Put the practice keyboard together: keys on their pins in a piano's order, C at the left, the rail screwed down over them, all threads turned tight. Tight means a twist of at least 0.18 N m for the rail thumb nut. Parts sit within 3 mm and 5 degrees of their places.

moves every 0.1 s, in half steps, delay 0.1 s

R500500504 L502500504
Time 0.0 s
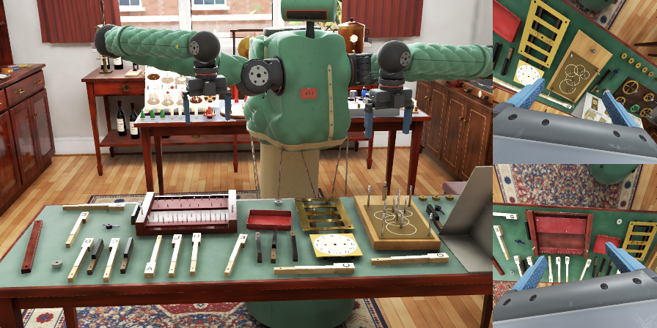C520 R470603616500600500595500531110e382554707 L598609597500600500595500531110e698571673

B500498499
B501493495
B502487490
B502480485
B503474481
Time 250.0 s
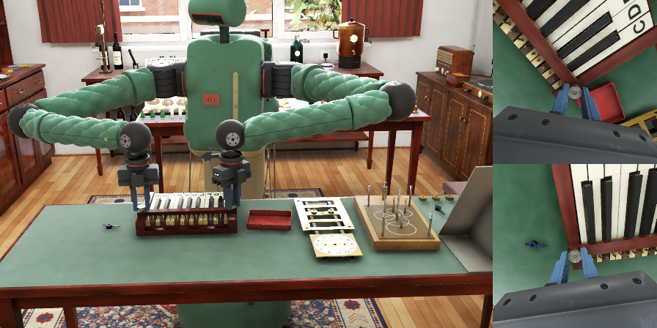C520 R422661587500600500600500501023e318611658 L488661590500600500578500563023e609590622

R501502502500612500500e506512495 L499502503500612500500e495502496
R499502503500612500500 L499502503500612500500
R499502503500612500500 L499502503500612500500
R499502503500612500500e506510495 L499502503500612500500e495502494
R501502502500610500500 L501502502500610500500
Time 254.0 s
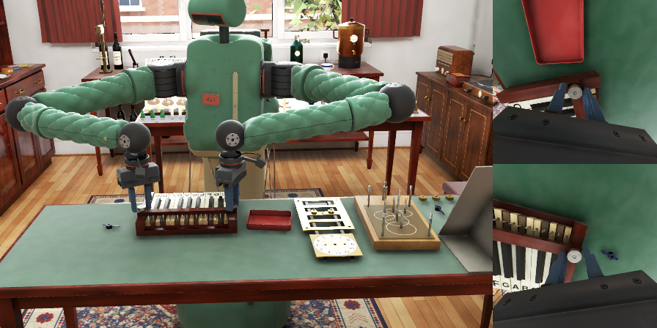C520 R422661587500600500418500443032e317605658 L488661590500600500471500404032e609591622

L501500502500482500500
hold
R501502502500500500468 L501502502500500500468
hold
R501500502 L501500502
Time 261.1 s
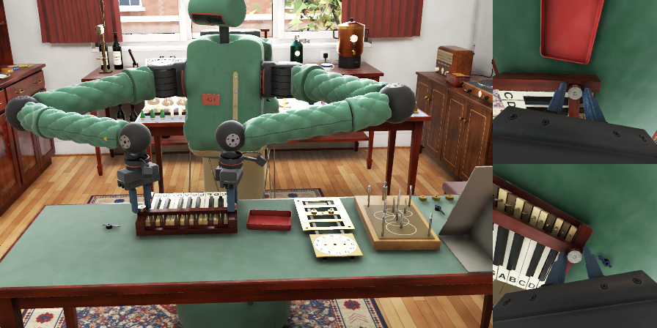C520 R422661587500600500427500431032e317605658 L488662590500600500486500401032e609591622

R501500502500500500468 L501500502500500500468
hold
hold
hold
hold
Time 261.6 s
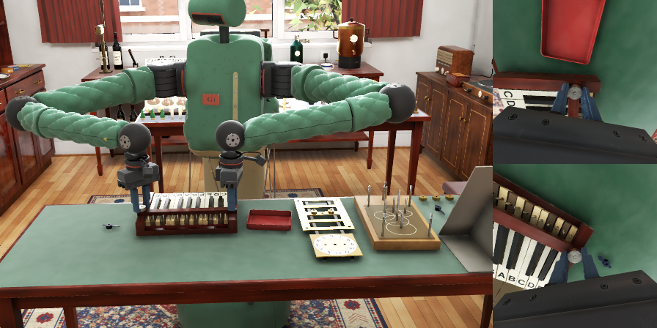C520 R422661587500600500428500431024e317605658 L488661590500600500486500401024e609591622

hold
R501500502498538501500e506496495 L499502503500538500500e492498497
R501500502498578501500 L499502503500578500500
R501500502500598500500 L501502502500598500500
R501500502500608500500 L501502502500608500500e494502497
R501500502500610500500e504508495 L501502502500610500500
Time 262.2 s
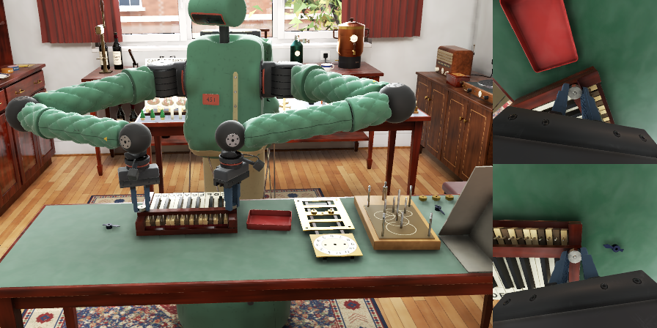C520 R422661587500600500402500480023e317605658 L488661590500600500435500424023e609591622

R501502502500614500500 L501502502500614500500
R501502502500614500500e504504495 L501502502498614501500
R501502502500612500500 L501502502498612501500
R501502502500610500500 L501502502500610500500
R499502503500612500500e506508495 L501502502500612500500e493500495
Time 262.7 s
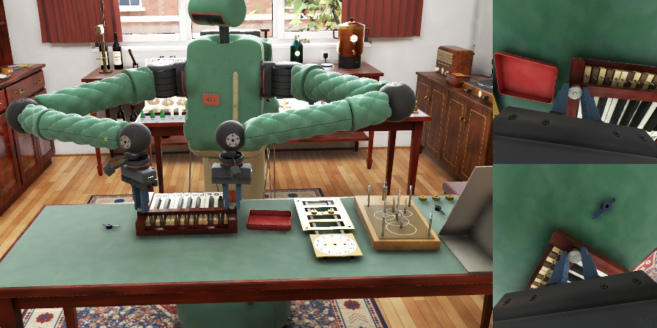C520 R422661587500600500434500575023e318607658 L488662590500600500402500518023e609591622

R499502503500612500500 L501502502500612500500
R499502503500614500500 L501502502498614501500
R501502502500612500500e506508495 L501502502498612501500e495502498
R501502502500614500500 L501502502500614500500
R499502503500612500500 L499502503500612500500
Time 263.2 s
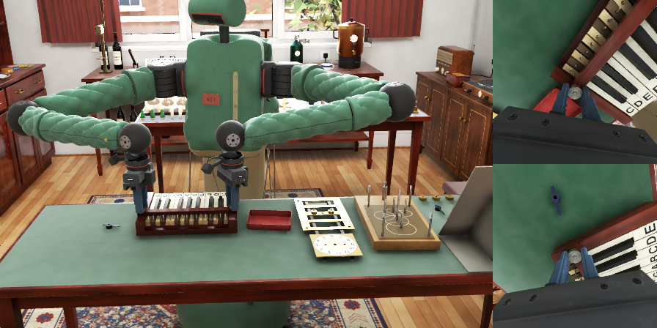C520 R422661587500600500532500595023e318609658 L488662590500600500466500594023e609590622

R499502503500612500500e506510495 L499502503500612500500e492500493
R499502503500614500500 L499502503500614500500
R501500502500466500500 L501500502500466500500
hold
hold
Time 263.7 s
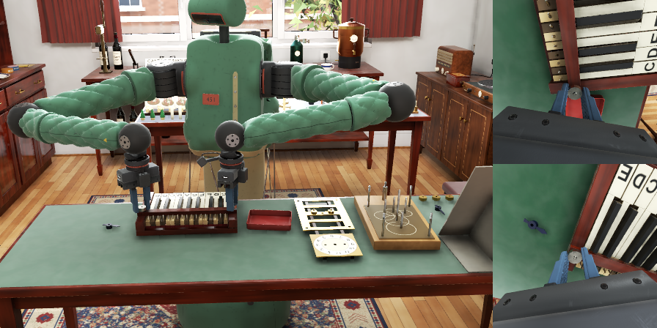C520 R422662587500600500575500566024e318611658 L488662590500600500518500598024e609590622

hold
hold
L501500502500538500500
L501500502500574500500
L501500502498596501500e494500497
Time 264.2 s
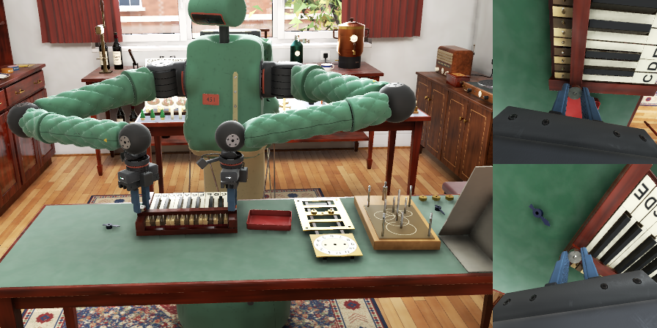C520 R422662587500600500563500577023e318611658 L488662590500600500519500598024e609591622

L501500502500468500500
hold
hold
hold
hold
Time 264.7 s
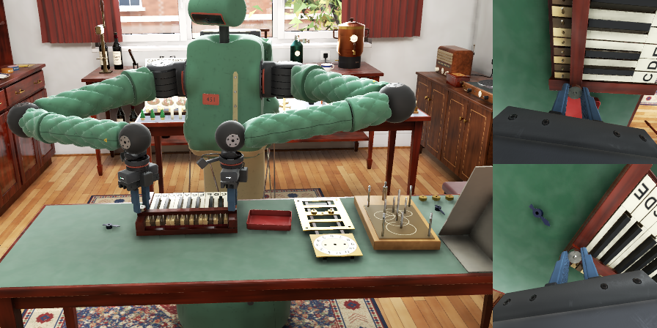C520 R422662587500600500563500577023e318610658 L488662590500600501513499599023e609591622

R501500502500506500500 L501502502500508500500
R501500502500510500500 L501502502500514500500
R501500502500508500500 L501502502500514500500
hold
hold
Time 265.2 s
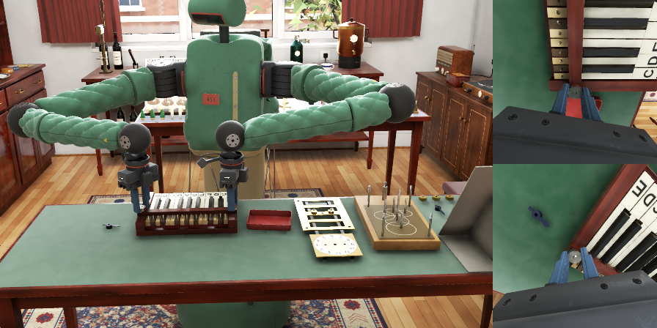C520 R422661587500600500567500575023e318611658 L488662590500600501519499598023e609591622

R501500502500502500510 L501502502500502500510
R501500502500502500508 L501502502500502500508
hold
hold
R501498502 L499496503
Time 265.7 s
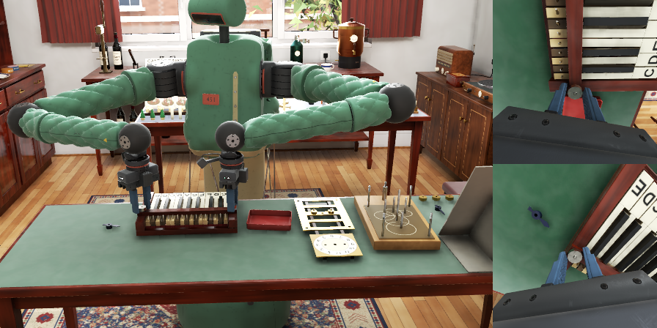C520 R422661587500600500567500574031e318611658 L488662590500600501520499598031e609591622

R501484502 L499484503
R501468502 L501468502
R499456507 L505456504
R496450513500500500509 L510450511500500500509
R486436525 L521438523e518472513
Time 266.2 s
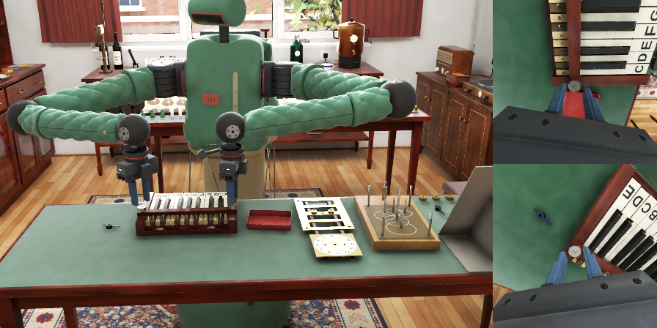C520 R422654588500600500567500574031e318608658 L488654590500600501520499598031e610588622

R477424542 L533424537e531460524
R468414555e469464532 L542414550
R463414562e466458538 L548414556500500500500
R464418560 L547418552
R471436552 L541436544
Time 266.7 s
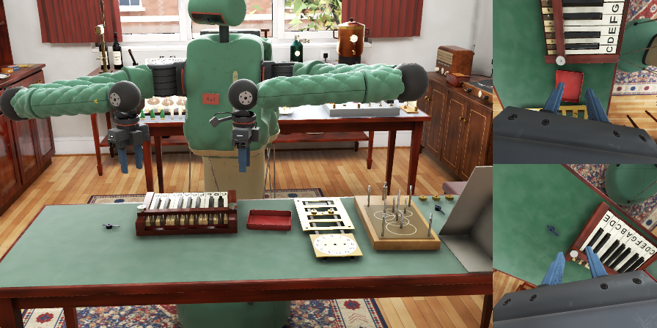C520 R414633600500600500567500574040e310599667 L499633601500600500520500598040e620578630

R478452536 L530452532
R484468526 L521468523
R490480516 L515482515
R496490509 L509490509
R498496505
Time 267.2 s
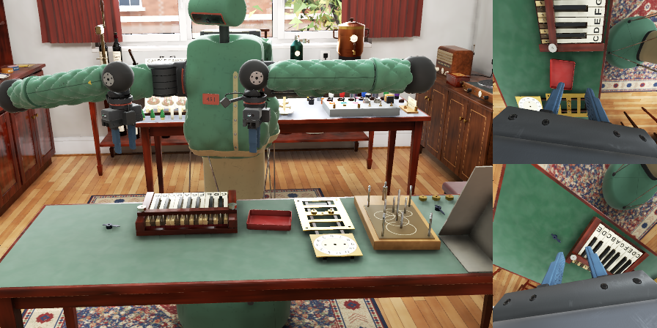C520 R409622608500600500567500574040e305594674 L505622608500600500520500598040e627574637

hold
hold
hold
hold
hold
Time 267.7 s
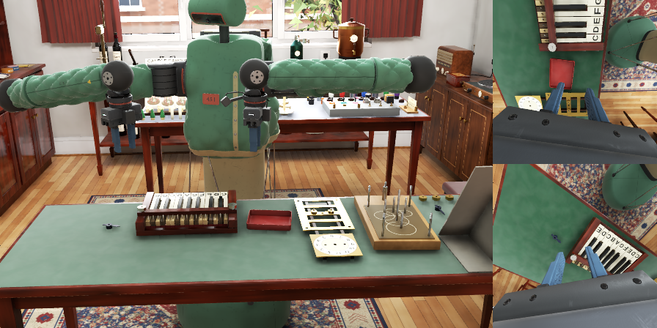C520 R409622608500600500567500574040e305594674 L505622608500600500520500598040e627574638

hold
hold
hold
hold
hold
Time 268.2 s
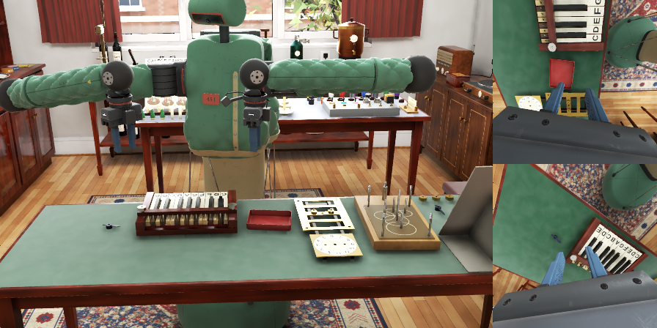C520 R409622608500600500567500574040e305594674 L505622608500600500520500598040e627574638

done
